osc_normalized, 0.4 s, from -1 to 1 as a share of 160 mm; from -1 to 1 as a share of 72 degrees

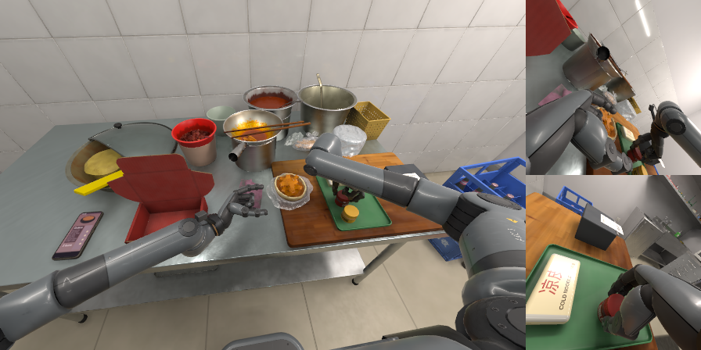R 529 -360 69, 1 0 -100, -48 -88 -1, 36, tips 15 22 123, 26 72 124, 6 77 124, -14 43 56. L 489 -54 142, -2 -100 1, -99 2 12, 53, tips 16 1 123, 28 -93 125, 6 -43 74, -13 -40 66. Base. Head -8 46. Camera 128 -11 628, 69 -10 -72, -14 -99 0

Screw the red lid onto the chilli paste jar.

[-0.001, 0.000, 0.001, -0.005, 0.004, -0.048, 0.55, 0.000, 0.000, 0.000, 0.000, 0.000, 0.000, 0.000, -0.004, 0.000, 0.000, 0.000, 0.000, 0.000, 0.000, 0.000, 0.000, 0.000, 0.000, -0.10, 0.000, 0.000, 0.000, 0.000, 0.000, 0.000, 0.000, 0.000, 0.000, 0.000, 0.000, 0.000, 0.000, 0.000, 0.000, 0.000, 0.000]
